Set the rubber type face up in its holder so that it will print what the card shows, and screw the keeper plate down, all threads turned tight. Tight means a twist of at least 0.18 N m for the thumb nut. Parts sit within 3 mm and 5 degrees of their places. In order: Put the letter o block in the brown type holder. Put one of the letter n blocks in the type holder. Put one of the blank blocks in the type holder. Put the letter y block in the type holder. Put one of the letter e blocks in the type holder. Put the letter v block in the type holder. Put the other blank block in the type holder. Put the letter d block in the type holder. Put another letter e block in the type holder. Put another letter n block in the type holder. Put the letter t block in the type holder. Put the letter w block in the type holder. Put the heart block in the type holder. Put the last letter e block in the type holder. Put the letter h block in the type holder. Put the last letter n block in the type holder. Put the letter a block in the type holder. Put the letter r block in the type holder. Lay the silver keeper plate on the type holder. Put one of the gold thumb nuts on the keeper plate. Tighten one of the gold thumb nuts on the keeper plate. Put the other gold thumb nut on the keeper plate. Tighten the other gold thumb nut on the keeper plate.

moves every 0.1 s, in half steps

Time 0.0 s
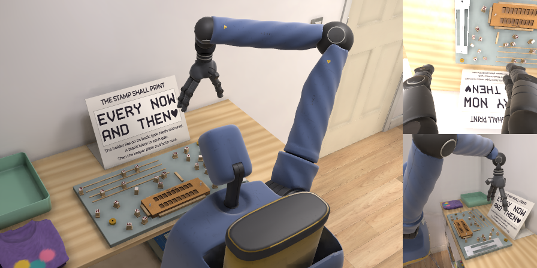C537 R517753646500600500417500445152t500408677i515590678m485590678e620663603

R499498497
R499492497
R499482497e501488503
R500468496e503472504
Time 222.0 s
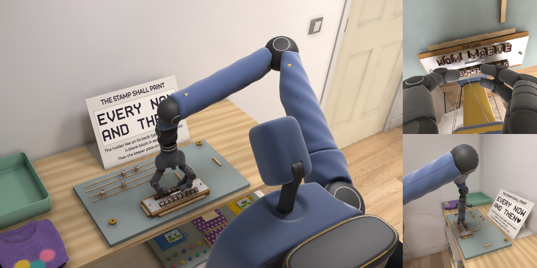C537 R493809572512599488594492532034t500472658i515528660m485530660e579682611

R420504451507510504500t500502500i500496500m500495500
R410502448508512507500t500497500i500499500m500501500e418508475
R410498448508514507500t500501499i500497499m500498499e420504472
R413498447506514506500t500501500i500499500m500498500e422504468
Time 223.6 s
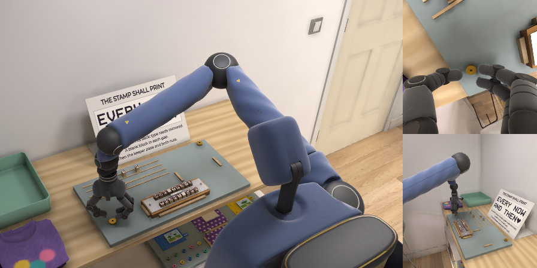C537 R440815543500600500600500507027t500474659i515524660m485524660e531690590

hold
hold
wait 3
R501514494
R502528492
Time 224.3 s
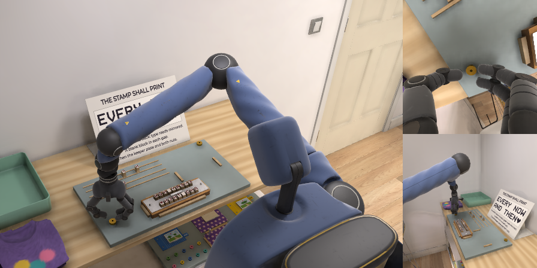C537 R440817543500600500600500507027t500474659i515524660m485524660e530690590

R502532492
R500524496
R499514497
R499508497
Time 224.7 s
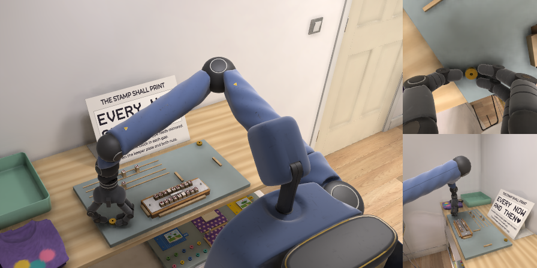C537 R440822542500600500600500507027t500474659i515524660m485524660e529694591

hold
R501500498
hold
hold
Rt500505499i500496500m500496500
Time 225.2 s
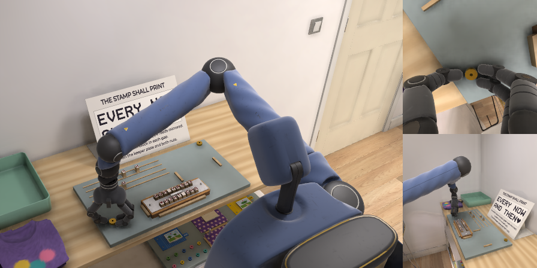C537 R440822542500600500600500507027t500474659i515524660m485524660e529694591

Ri500495500
Rt500505500i500495500m500496500
Rt500503500i500495500m500495500
Rt500502500i500495500
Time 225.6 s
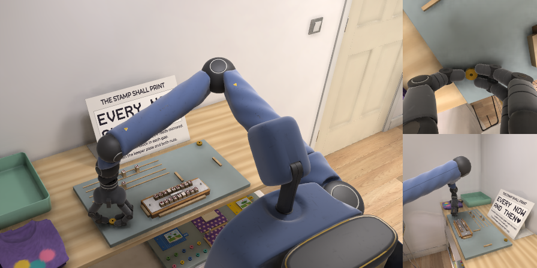C537 R440822542500600500600500507016t500480659i515518660m485518660e529694591

Rt500503500i500495500m500496500
Rt500498500i500501500m500495500
Rt500500499i500499499m500499500
Rt500502498i500497498m500499499
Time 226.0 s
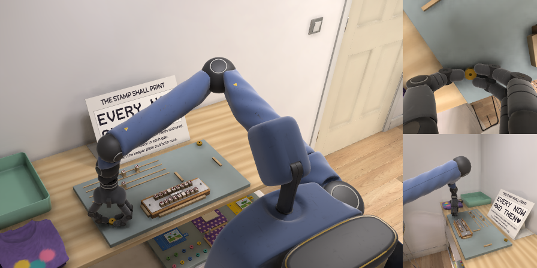C537 R440822542500600500600500507015t500479659i515517660m485516660e529694591

Rt500505497i500496498m500498498
Rt500504499i500497499m500499499
Ri500496499m500498499
Rt500503499
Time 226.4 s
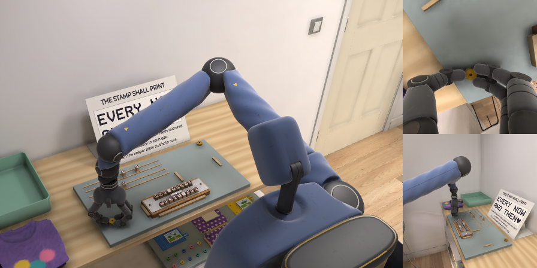C537 R440822542500600500600500507013t500481658i515517660m485517660e529694591

Rt500504499m500497499
hold
hold
R499492497
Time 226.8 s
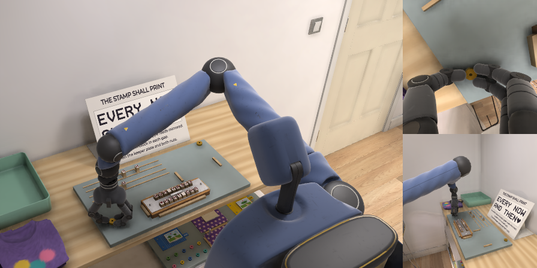C537 R440822542500600500600500507013t500481658i515517661m485517660e529694591

R499484497
R499474497
R501466498500502500500i500495497m500496498
R510458503500504500500e516474500
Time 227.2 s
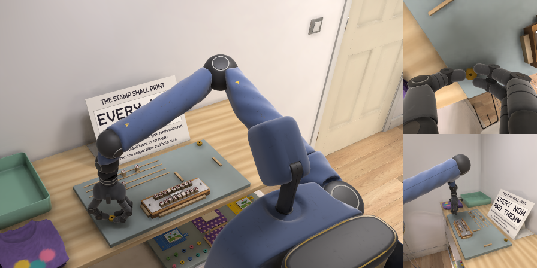C537 R440818542500600500600500506013t500481658i515517661m485517660e530692591

R522456510500508500500
R542462523500516500500
R562470536500522500500
R574484543499526497500
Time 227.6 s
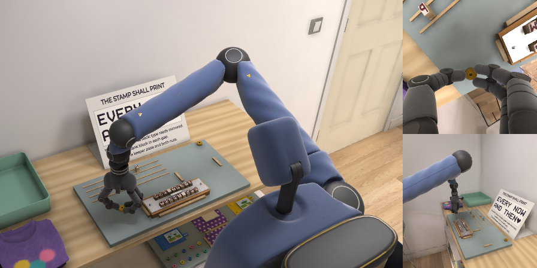C537 R451810548499600500600501493013t500481658i515517661m485517660e540687596

R581494544499530497500
R581500544501530498500i500494497e579504548
R579498543501528498500t500504498m500495497e577504542
R564500533501524498500t500505498e562504532
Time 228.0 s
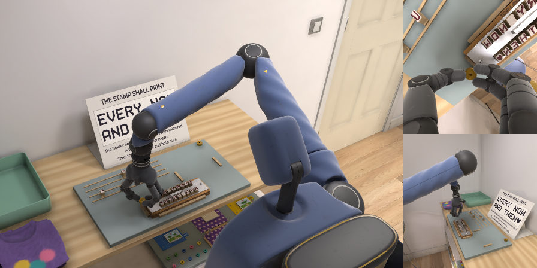C537 R468810558499600500596501472013t500481658i515517661m485516660e557687605

R547508523499518497500t500504499e544510524
R524514511t500503499i500495497m500496498
R506518501501502498500
R498512499
